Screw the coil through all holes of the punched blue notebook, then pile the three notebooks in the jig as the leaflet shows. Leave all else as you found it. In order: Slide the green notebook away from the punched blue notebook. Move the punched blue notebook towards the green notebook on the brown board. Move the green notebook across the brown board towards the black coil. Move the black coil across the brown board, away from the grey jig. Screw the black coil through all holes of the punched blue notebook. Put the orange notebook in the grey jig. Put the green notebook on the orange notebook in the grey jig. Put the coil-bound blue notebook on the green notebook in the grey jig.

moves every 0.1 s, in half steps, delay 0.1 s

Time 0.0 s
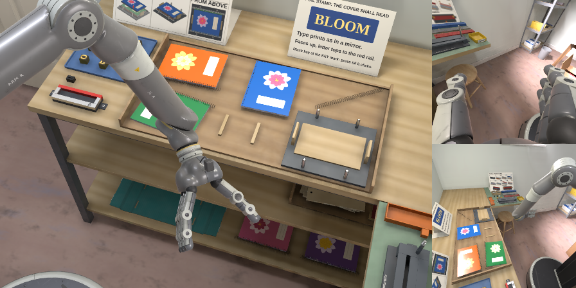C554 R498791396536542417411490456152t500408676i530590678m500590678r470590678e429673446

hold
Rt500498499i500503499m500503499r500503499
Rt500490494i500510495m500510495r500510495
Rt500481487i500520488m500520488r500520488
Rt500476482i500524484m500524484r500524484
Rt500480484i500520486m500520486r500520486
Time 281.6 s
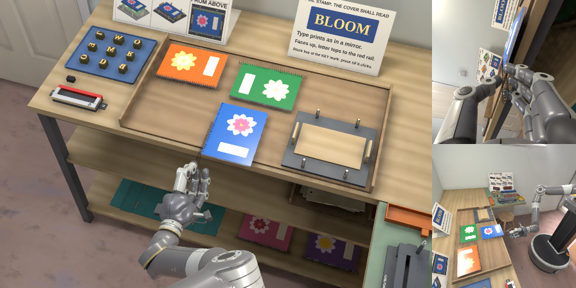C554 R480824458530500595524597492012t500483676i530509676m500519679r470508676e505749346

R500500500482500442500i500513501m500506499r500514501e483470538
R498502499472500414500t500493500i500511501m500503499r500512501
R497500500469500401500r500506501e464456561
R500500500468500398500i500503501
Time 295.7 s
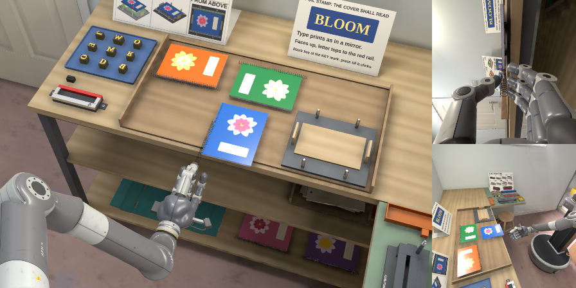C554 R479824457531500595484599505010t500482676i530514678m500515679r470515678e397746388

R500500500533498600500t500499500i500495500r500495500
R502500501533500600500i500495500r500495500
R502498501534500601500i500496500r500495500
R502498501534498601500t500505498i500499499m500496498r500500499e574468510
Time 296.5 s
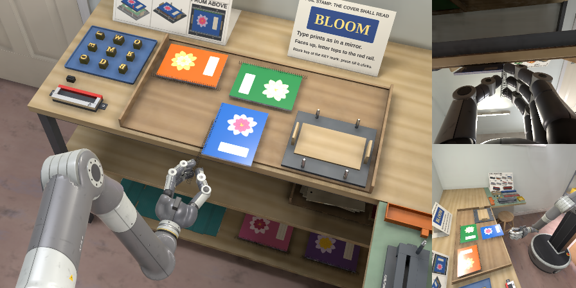C554 R480824457532500595408477531008t500484675i530507677m500515679r470507677e425731394

R502500501533498600500m500491497
R502500501533498600500t500507497i500499500
R500500500534498601500
R500500500534498601500
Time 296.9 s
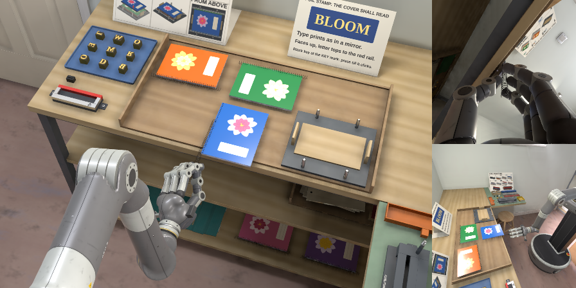C554 R480824457532500595453413515008t500484675i530506676m500516679r470506676e444727392

R500500500533498600500
R500500500533498600500
R500502500533498600500
R503502500533498600500
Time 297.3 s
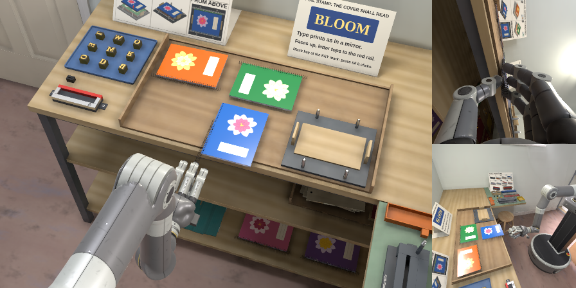C554 R479824457532500595528405490008t500484675i530505676m500516679r470506676e463726386

R501502498534498601500e571514459
R500502500534498601500
R500502500533496600500
R500502500533498600500e563522450
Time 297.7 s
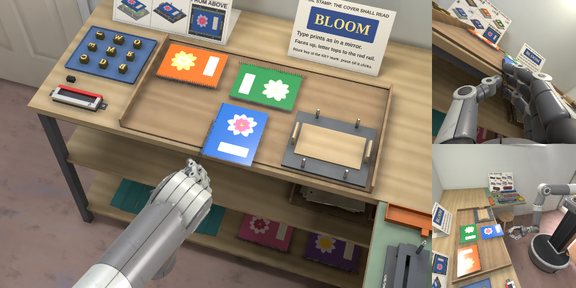C554 R480824458532500595585457471008t500484675i530505676m500516679r470506676e479729377

R500502500533498600500
R498502499534498599500e551534449
R501500498536498600500
R500502500534498601500e545540444
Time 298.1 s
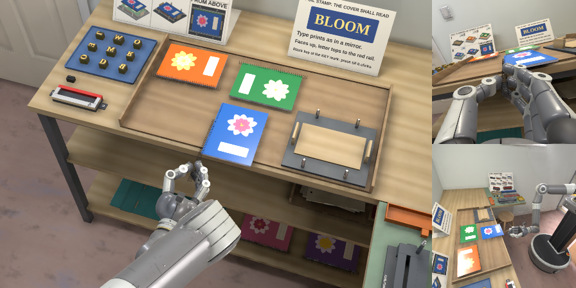C554 R480824458532500595588536470008t500484675i530505676m500516679r470506676e492736365

R500502500533498600500
R498500499533498600500e536542442
R501500498533498593500
R500502500521498557500
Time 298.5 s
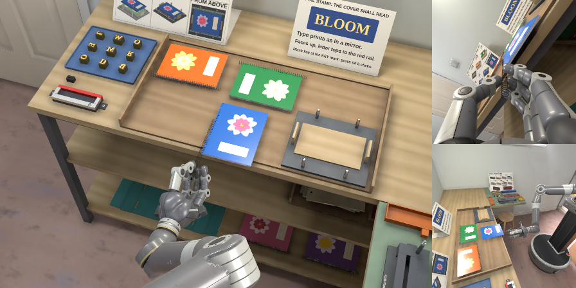C554 R480824458532500595536593488008t500484675i530505676m500516679r470506676e502745352

hold
hold
hold
Rt500505498m500492497
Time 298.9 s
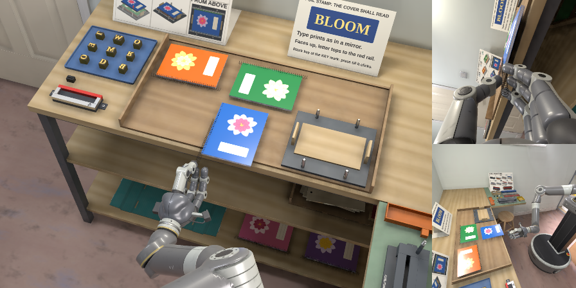C554 R480824458532500595520598493008t500484675i530505676m500516679r470506676e504749348

Rt500502499m500497499e502504494
R498500499498500496500t500499500i500501500m500501500r500501500e506510487
R501500498498500493500t500498500i500503500m500502500r500503500e503506492
R500500500496498486500t500497500i500504500m500503500r500504500e499496504
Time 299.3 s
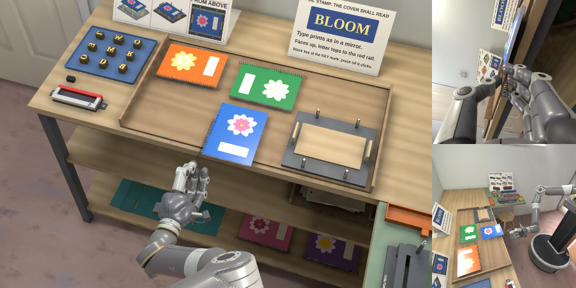C554 R480824458532500595522597492010t500483675i530505676m500517679r470506676e504750346

R500500500491498473500t500496500i500505500m500504500r500505500
R498500499480500441500t500490500i500515501m500508499r500514501
R498500499472502414500i500515501m500506499r500514501e475460551
R500500500467500403500t500494501i500512502r500512502
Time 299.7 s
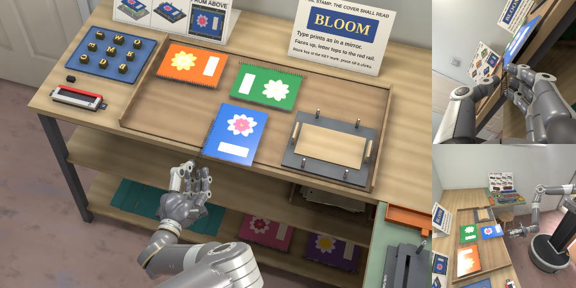C554 R480824458531500595553583483021t500477675i530515677m500522678r470515676e503747349

R500500500466500399500t500498500i500506501
R500500500466502399500i500503501e454462561
R497500500467502400500
R499498502467502400500r500501500e448466556
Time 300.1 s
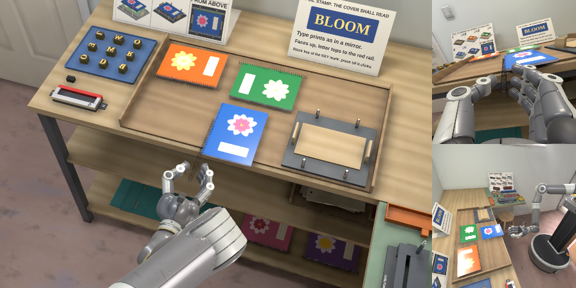C554 R480824458531500595594516470028t500474676i530524678m500525678r470524678e495737362

R501500498467502400500
R498500499467502400500e436472554
R498500499467502400500
R499500502466502399500
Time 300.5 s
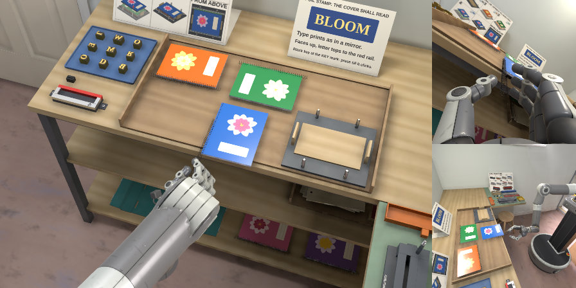C554 R480824457530499595575439476027t500474676i530524678m500525678r470525678e482730374

R500502500466502399500
R500500500467502400500e422488543
R500500500467502400500
R498500499467502400500
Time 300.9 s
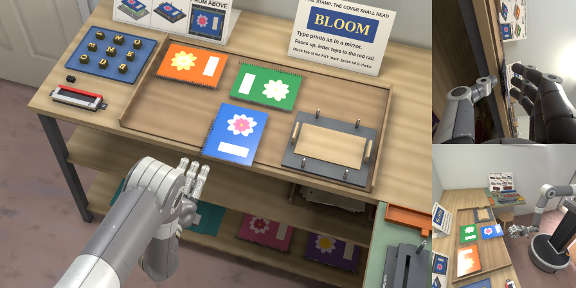C554 R480824457530499595508400497027t500474676i530524678m500525678r470525678e467726384

R498502499466502401500
R498500499467504400500
R498500499467502400500e409512525
R500502497467502400500
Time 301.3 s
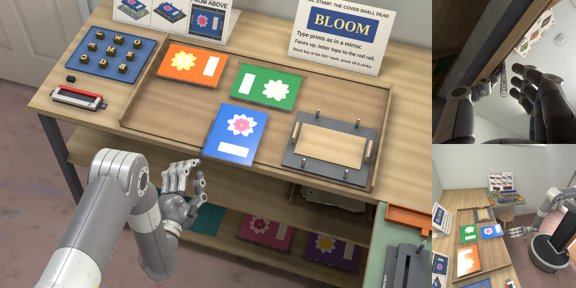C554 R480824457530500595436425520027t500474676i530524678m500525678r470525678e449726391

R498500499467502400500
R498500499467504400500
R500502497467504400500
R500502497467502400500
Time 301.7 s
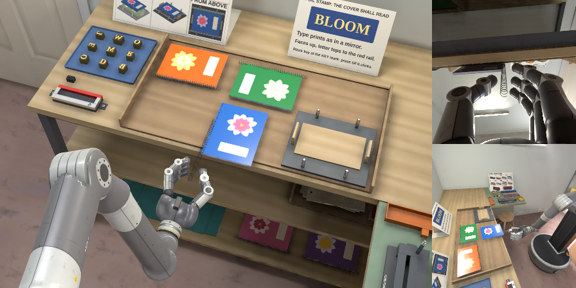C554 R480824457530500595405498530027t500474676i530524678m500525678r470525678e430730394

R501502498467502400500
R500502497467502400500
R500502497467502400500e435536489
R500502497467502400500
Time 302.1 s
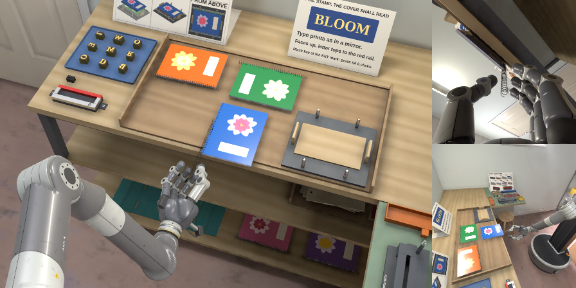C554 R480824457530500595433572521027t500474676i530524678m500525678r470525678e412737393

R500502497467502400500
R498502499467502400500e444536481
R500502497469502407500
R501502498482502442500
